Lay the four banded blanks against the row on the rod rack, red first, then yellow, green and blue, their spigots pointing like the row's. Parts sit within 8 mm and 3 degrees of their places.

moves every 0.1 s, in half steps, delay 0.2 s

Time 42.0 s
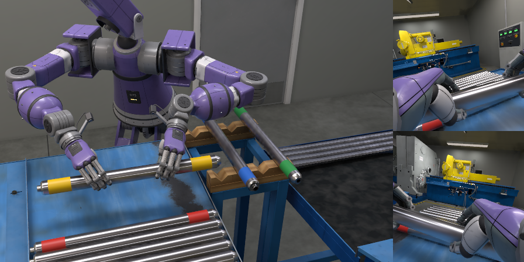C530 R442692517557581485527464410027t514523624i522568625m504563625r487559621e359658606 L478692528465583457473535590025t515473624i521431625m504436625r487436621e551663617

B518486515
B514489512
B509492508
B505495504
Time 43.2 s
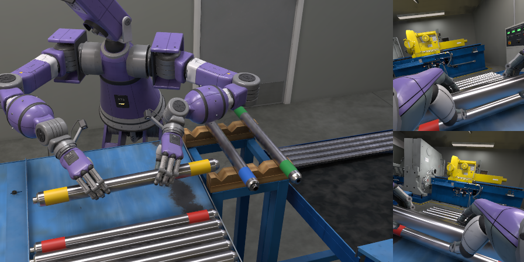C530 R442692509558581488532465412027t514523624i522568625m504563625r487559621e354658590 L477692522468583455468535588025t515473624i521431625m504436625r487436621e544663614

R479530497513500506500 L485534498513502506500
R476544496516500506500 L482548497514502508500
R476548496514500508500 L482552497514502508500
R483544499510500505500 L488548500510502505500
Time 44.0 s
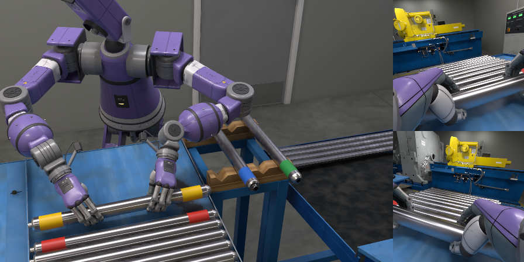C530 R436714507552585501533481407027t514523624i521568625m504563625r487559621e358669589 L472714519462587469467519593025t514473624i521430625m504435625r487436621e539670608

R496502505e504506500 L501504509e502504499
R497496507e502502499 L503496508e500502500
R500510507t503529491i499483495m501493497e502500499 L500508504t503474491i499515496m500507498
R500510504t501510498i500494499m500497499r500499500 Lt501491498i500506499m500502499
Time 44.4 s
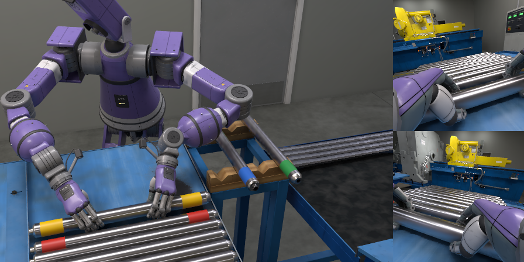C530 R436718507553585501533481407027t515524624i522568625m504563626r487560621e359673589 L472719520462587468467519592025t515472623i521430625m504435625r487436621e538672608

Rt499499500i500499500m500500499r500501500 L500508504t500501500i501500500m500500499r500499500
Rt499497500i500500499m500500499 Lt499503500i501501499m500500499r500498500
Rt499497500i500500499m500500499r500501499 Lt499504500i500501499m500500499r500497500
Rt499497500i500499499m500499499r501499499 Lt498503500i500501499m501502498r500499500
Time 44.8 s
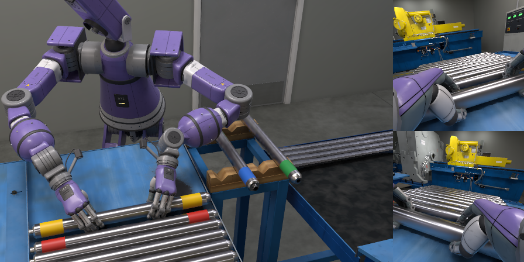C530 R436719507553585501533481407031t515523624i521572626m503567627r487563622e360672589 L472719520462587468467519592029t516472623i521426626m504431626r487435621e538672608

Rt499494500i500503499m501503498r501504499 Lt498508501i500499500m501500498r501496499
Rt499491501i500508500m501510498r500512499 Lt498512502i500495500m501495498r501493499
Ri499509500m501511498r501512499 Lt498514502i499494499m501495498r501492499
Rt499491501i499504500m501510499 Lt498513502i499496500m501496499
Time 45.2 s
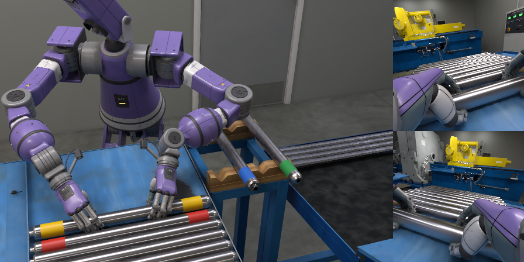C530 R436718507553585501533480408036t516521623i522575625m503570626r487568622e360672589 L472719519462587468467519592035t516475623i521423626m504426626r487428622e538672608

Ri500498500m501508500r501509500 Lt497512501i500501500r500499500
R500510500499500503500i500496500m500507500r500508500 L499508503499500498500t497511501i500504500
R500504500498500501500t498493500m500507500r499509500 L499504503
R498494501494500499500r499509500 L499494503495500496500t497509500i500502500m499500500
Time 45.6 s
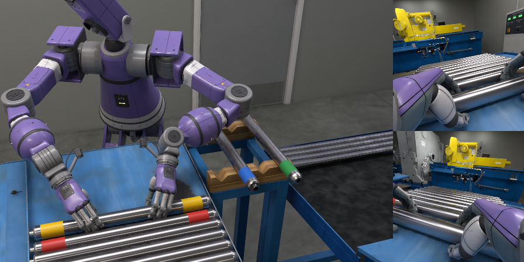C530 R436718507553585500532480408045t516517624i521579625m505576624r488574621e359672589 L472718520462586467467520592046t516482624i521420625m505421625r488422621e538672608

R498484501491500496500t498496500m499505501r499509501 L500486504492502495500r500499500e505490504
R497478502491500496500t500502500m499499501 L500476504490502495500t499500500
R499474503490500495500t501504500m499501501r500501501 L504470502490500495500t501497500i500502500m500500501
R501478497491500496500t501514499i500494499m500497500r500496500 L505474497490500495500t502484499i500507499m500503500r500502500
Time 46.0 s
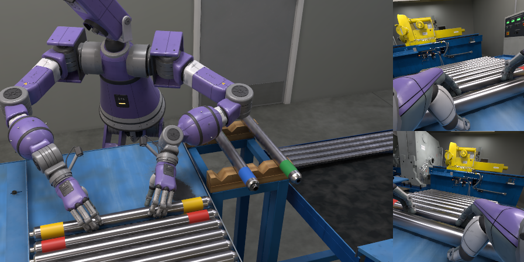C530 R436715507554584495531474409055t514511624i521577625m504583625r488583621e357671590 L472716519464586463468525591055t514491625i521422625m504420625r488420622e539672608

R502484489492500498500t501516498i500493499m500497499 L506482487492500495500t502481498i500508499m500505500
R508490479494500499500t500499500i500503500m500499500 L507490477495500496500t501500500i500496500m500499500r500499500
R510498470t500491501i500507501m500499501 L511496469496500498500i500493501m500498501r500499500
R512502466497500499500 L512500466i500493501m500497500r500498500
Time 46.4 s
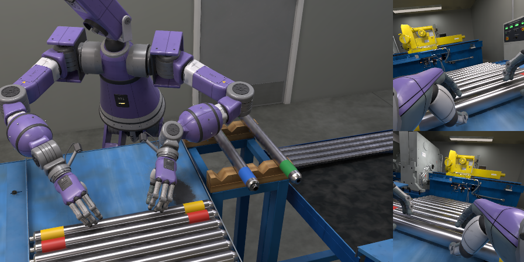C530 R436710505556582489530467410036t515525623i521572624m504580624r488580622e356670590 L473711518467584458469532589034t516475624i521429625m504424625r488422621e540671609

R511502469m500499500 L511502469
R509502477 L508500476498500501500t500502500i500499500
R505500485 L506500484
R502502492
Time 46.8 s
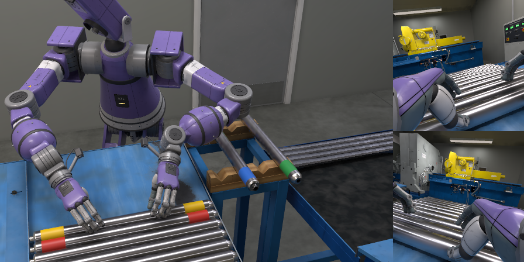C530 R439711499557581488530466411051t515513625i521579626m504580625r488580622e363673589 L475711511467584457470534589050t515485625i521421626m504421625r488420621e538671607

Rt499504500 Lt499497500
Rt499506500
Rt499507500 Lt499495500
R501502497t499508499
R500496500t498509499 L500496500t499494499
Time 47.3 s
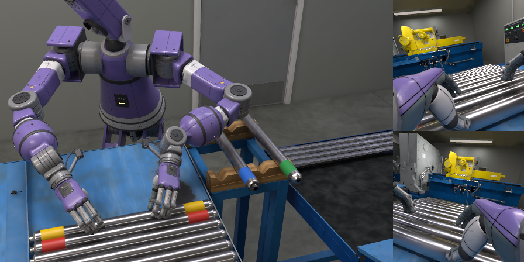C530 R439710498557581488530466411055t516509625i521579626m504580625r488580622e366674588 L476710510467584457470534589054t516489625i521421626m504421625r488420621e537671606

R499486503t498510499 L498486501
R498470508497502499500 L497470502500502500500t499494499
R501458516496504498500t499506500 L497458502502504499500t500499500
R503456527496508498500t501498501 L496452493504508500500t500502501e500468493
R509460532494510499500t501495501 L494454480508510502500
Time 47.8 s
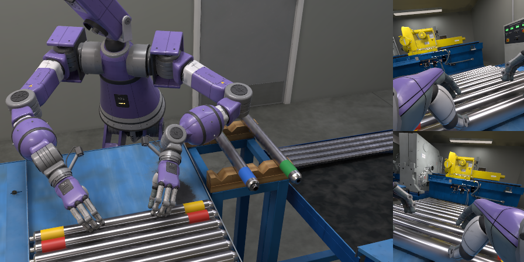C530 R439708498557581487530465411047t514518624i521579626m504580625r488580622e364672588 L475708510466584457470534589048t515483624i521421626m504421625r488420621e538670606

R516466537493512497500 L497456469509514504500t500502500
R524474537493516497500 L502464466509516504500
R524478534492520495500 L506470461508518502500
R527476535490522495500 L508470460508522502500
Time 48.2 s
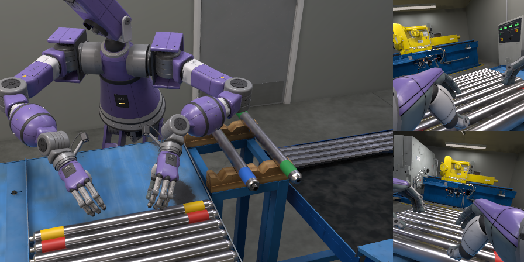C530 R441699504556580480523461411049t515515625i521579626m504580625r488580622e356663589 L474698507463585463476529593050t515485625i521421626m504421625r488420621e537664604

R531476542490528495500e509550506 L516472462509528504500
R542476552492534495500e528544499 L525472468506534506500
R548478553495538496500e546536494 L534478483500538504500
R549484552498538497500e564526488 L540488500495538503500
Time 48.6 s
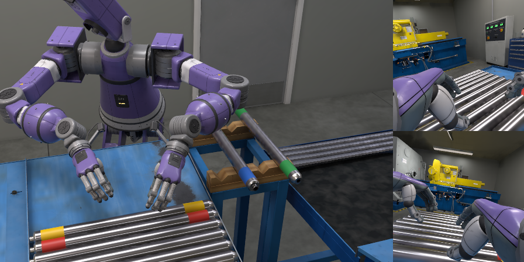C530 R446694512554577466507456411050t515514625i521579626m504580625r488580622e355673591 L476692500456587476491522597050t515486624i521421626m504421625r488420621e533659600

R547488548502538499500e576514485 L546494516492538503500
R549498547506538501500e587508485 L551504529489538502500
R548502543509538504500e597500489 L556506540486536500500
R548508538510538505500e600494494 L557512549483536499500
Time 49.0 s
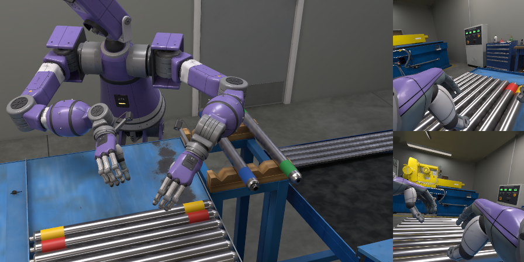C530 R455690522545574451481454413050t515514625i521579626m504580625r488580622e366679589 L484689499449585487516524596050t515486624i521421626m504421625r488420621e533661599

R542510533511532507500e591480494 L553514550483532499500
R533510526511526507500e572470495 L541514543487526499500
R521508518510518505500e553472497 L529510531492518498500
R514504510507512503500e531480500 L517506520494512499500
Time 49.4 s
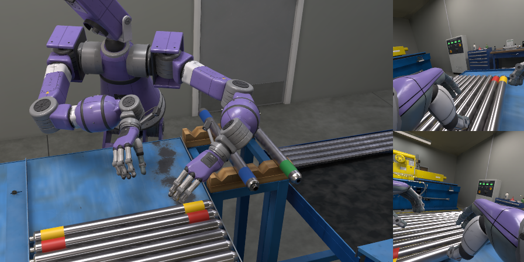C530 R464691530531578446460459418050t515514625i521579626m504580625r488580622e385678587 L495691508447584491539534585050t515486624i521421626m504421625r488420621e538666605

Re514488500 L508504509
hold
hold
R500502500
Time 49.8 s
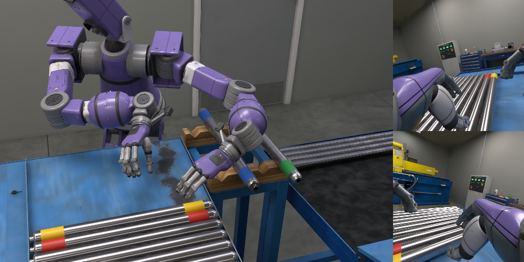C530 R467692533524582447453462420050t515514625i521579626m504580625r488580622e393674587 L499693513447584492547538580050t515486624i521421626m504421625r488420621e540668608

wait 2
R500502500
hold
R502502499
hold
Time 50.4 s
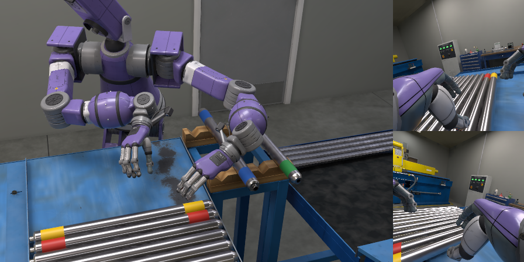C530 R467693532524582448453462420050t515514625i521579626m504580625r488580622e393674587 L499692513447584492547538580050t515486624i521421626m504421625r488420621e539668608

hold
hold
B499501500
B497503498
B494505496
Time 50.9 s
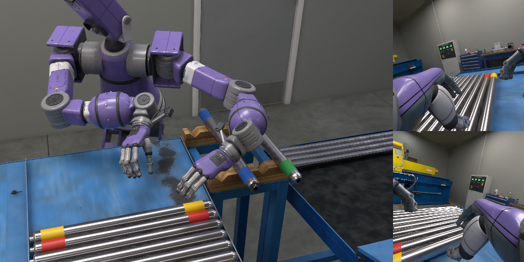C530 R467693532524582448453462420050t515514625i521579626m504580625r488580622e393674587 L499692513447584492547538580050t515486624i521421626m504421625r488420621e539668608

B491507495
B489510493
B486513491
B483515490
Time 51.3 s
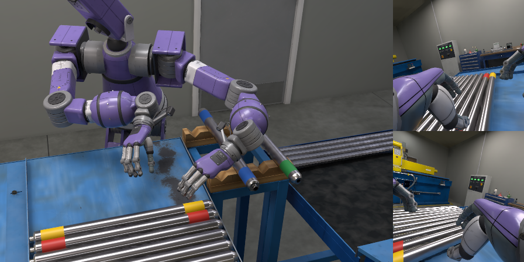C530 R468693534523582447453462420050t515514625i521579626m504580625r488580622e394674590 L500692515447584492548538579050t515486624i521421626m504421625r488420621e541668609

R501500502 B480517488
B478519487
B476522485
B473525483
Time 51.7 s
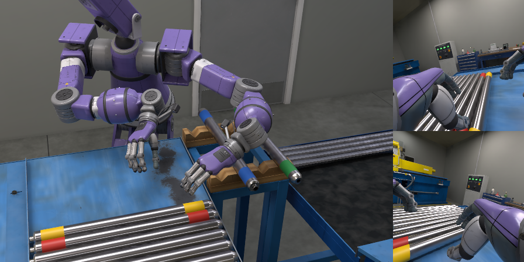C530 R470693540522582447450462422050t515514625i521579626m504580625r488580622e398674597 L502692520446584494551538578050t515486624i521421626m504421625r488420621e546668612

B471527482
B469528481
B467530479
B464532478
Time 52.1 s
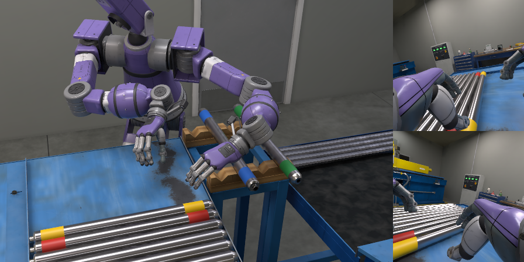C530 R475693549519582446446462425050t515514625i521579626m504580625r488580622e405674608 L506692527446584497554538575050t515486624i521421626m504421625r488420621e553668617

B462534477
B462535476
B460537474
B458539473
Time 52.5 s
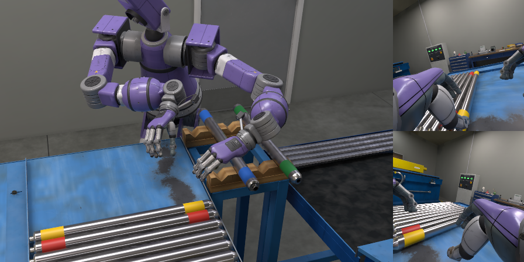C530 R482693560515582444442462428050t515514625i521579626m504580625r488580622e416674623 L511692536446584500559538571050t515486624i521421626m504421625r488420621e564668622

B458539474
B456540473
B455540472
B454542471
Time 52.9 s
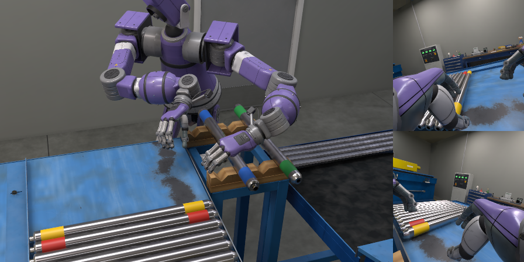C530 R491693572511582443436462433050t515514625i521579626m504580625r488580622e430674640 L518692546446584504564538567050t515486624i521421626m504421625r488420621e577668628

B453543471
B454543472
B454543471
B453543470
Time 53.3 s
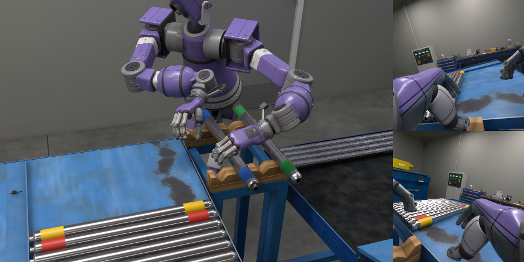C530 R502693585506582443431462439050t515514625i521579626m504580625r488580622e446674658 L527692556447584509570538561050t515486624i521421626m504421625r488420621e592668633

B454542471
R500500500 B454543471
B454543471
B453543471
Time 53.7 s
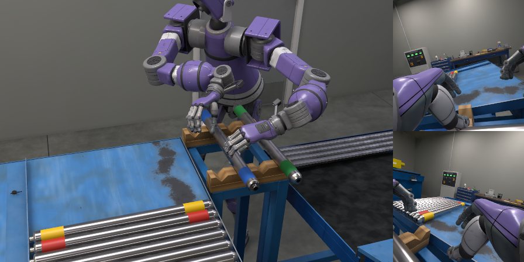C530 R513693597501582442426462445050t515514625i521579626m504580625r488580622e464674674 L536692566448584513575538555050t515486624i521421626m504421625r488420621e608668637

B454542472
B455541472
B458539473
B459538474
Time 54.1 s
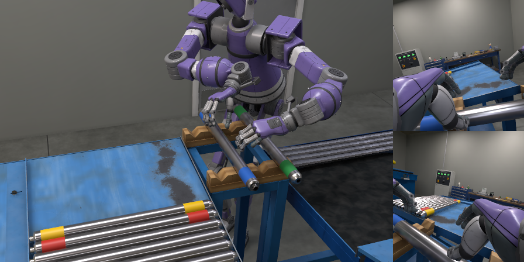C530 R526693607497582442421462451050t515514625i521579626m504580625r488580622e484674689 L546692575449584518579538548050t515486624i521421626m504421625r488420621e624668640

B460537475
B460536476
B462534476
B464532478
